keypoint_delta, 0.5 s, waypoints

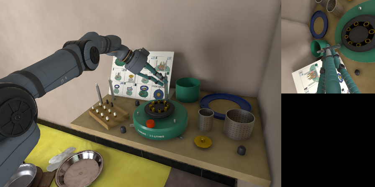R 76 344 762, 72 69 9, -23 36 -90, 19. Base. Camera 523, -5 46 88, 99 11 0

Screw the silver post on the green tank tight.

R500501501503494514496505485 B500500500
